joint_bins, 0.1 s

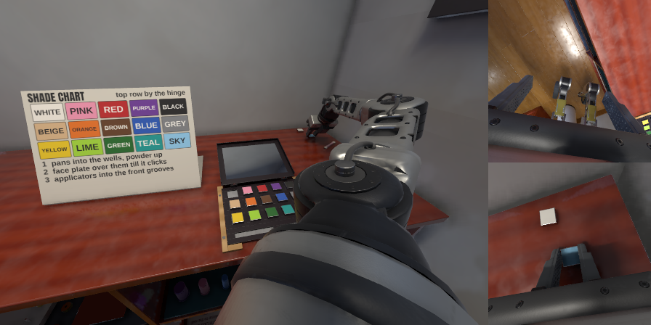R joints 75 109 -93 47 -68 46 -12, 161 -871 20, 34 -47 -81, -81 -59 0, 27. L joints 139 27 -115 81 -49 97 -133, 442 147 253, 0 0 -100, 0 -100 0, 110. Torso joints 219. Base. Head -60 34. Camera 84 -77 350, 41 -72 -57, -87 -50 0

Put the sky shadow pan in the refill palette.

125 131 134 131 126 131 128 0 128 128 128 128 128 128 128 255 128 128 128 128 128 128
